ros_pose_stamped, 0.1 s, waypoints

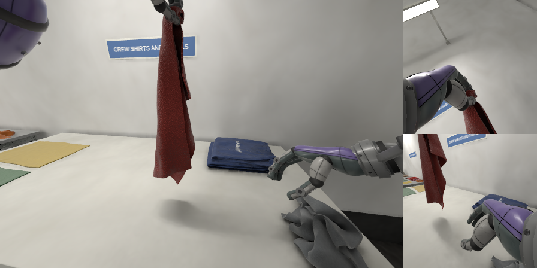R 496 -136 982, -13 57 -81, 92 38 12, 43, tips 15 18 124, 21 76 126, 4 77 125, -13 77 121. L 575 125 1342, 84 -23 -50, -48 13 -87, 4, tips 17 -40 123, 21 -59 125, 4 -59 125, -12 -54 122. Base. Head 9 20. Camera 217 14 1198, 93 14 -35, 15 -99 0
right_pose: {position: {x: 0.4963, y: -0.1363, z: 0.9817}, orientation: {x: -0.515, y: -0.801, z: -0.216, w: 0.218}}
right_gripper: {position: 0.0432}
right_thumb: {thumb_x: 0.0152, thumb_y: 0.0182, thumb_z: 0.1244}
right_index: {index_x: 0.0208, index_y: 0.0758, index_z: 0.1256}
right_middle: {middle_x: 0.0040, middle_y: 0.0770, middle_z: 0.1253}
right_ring: {ring_x: -0.0125, ring_y: 0.0775, ring_z: 0.1215}
left_pose: {position: {x: 0.5751, y: 0.1249, z: 1.3418}, orientation: {x: -0.528, y: 0.687, z: -0.398, w: 0.303}}
left_gripper: {position: 0.0044}
left_thumb: {thumb_x: 0.0165, thumb_y: -0.0396, thumb_z: 0.1226}
left_index: {index_x: 0.0207, index_y: -0.0594, index_z: 0.1251}
left_middle: {middle_x: 0.0038, middle_y: -0.0586, middle_z: 0.1248}
left_ring: {ring_x: -0.0123, ring_y: -0.0543, ring_z: 0.1221}
base: {forward: 0.0000, left: 0.0000, turn_left: 0.000}
head: {pan: 0.149, tilt: 0.352}

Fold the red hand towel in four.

right_pose: {position: {x: 0.5064, y: -0.1061, z: 0.9875}, orientation: {x: -0.537, y: -0.748, z: -0.276, w: 0.275}}
right_gripper: {position: 0.0442}
right_thumb: {thumb_x: 0.0151, thumb_y: 0.0170, thumb_z: 0.1243}
right_index: {index_x: 0.0209, index_y: 0.0756, index_z: 0.1256}
right_middle: {middle_x: 0.0040, middle_y: 0.0771, middle_z: 0.1253}
right_ring: {ring_x: -0.0125, ring_y: 0.0766, ring_z: 0.1215}
left_pose: {position: {x: 0.5750, y: 0.1249, z: 1.3477}, orientation: {x: -0.530, y: 0.687, z: -0.395, w: 0.303}}
left_gripper: {position: 0.0000}
left_thumb: {thumb_x: 0.0174, thumb_y: -0.0531, thumb_z: 0.1171}
left_index: {index_x: 0.0203, index_y: -0.0485, index_z: 0.1211}
left_middle: {middle_x: 0.0044, middle_y: -0.0543, middle_z: 0.1226}
left_ring: {ring_x: -0.0120, ring_y: -0.0550, ring_z: 0.1213}
base: {forward: -0.0002, left: 0.0001, turn_left: 0.000}
head: {pan: 0.143, tilt: 0.361}
